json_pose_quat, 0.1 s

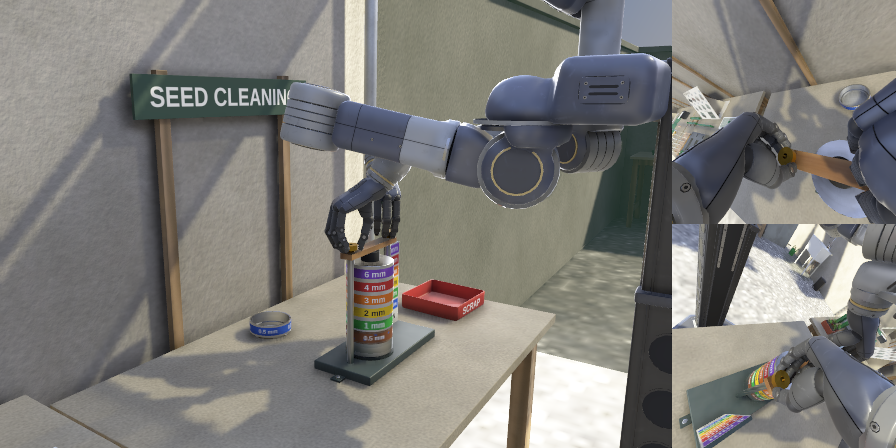R 452 -89 277, 0 1 -100, -63 78 0, 21, tips 13 28 124, 22 64 126, 4 64 125, -12 57 121, -28 59 109. L 456 61 276, 0 -1 -100, -78 -63 1, 21, tips 16 -28 124, 21 -64 125, 4 -64 126, -12 -58 121, -28 -60 110. Base. Camera -150 999 561, 55 -81 -21, -83 -56 0
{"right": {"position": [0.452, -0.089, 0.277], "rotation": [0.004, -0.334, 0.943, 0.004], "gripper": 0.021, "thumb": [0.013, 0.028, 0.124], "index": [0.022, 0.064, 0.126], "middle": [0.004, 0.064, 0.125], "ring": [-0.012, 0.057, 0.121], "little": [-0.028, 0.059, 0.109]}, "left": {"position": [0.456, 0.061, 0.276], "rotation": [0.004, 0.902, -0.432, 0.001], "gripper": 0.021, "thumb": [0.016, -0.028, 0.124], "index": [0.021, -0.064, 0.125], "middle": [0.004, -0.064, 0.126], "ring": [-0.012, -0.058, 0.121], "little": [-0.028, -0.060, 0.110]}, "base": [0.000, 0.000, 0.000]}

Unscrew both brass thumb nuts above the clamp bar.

{"right": {"position": [0.451, -0.091, 0.277], "rotation": [0.001, -0.491, 0.871, 0.001], "gripper": 0.006, "thumb": [0.015, 0.036, 0.123], "index": [0.021, 0.059, 0.125], "middle": [0.004, 0.061, 0.125], "ring": [-0.012, 0.057, 0.122]}, "left": {"position": [0.455, 0.061, 0.276], "rotation": [0.000, 0.963, -0.268, -0.001], "gripper": 0.006, "thumb": [0.017, -0.036, 0.122], "index": [0.021, -0.059, 0.124], "middle": [0.004, -0.061, 0.124], "ring": [-0.012, -0.059, 0.121]}}
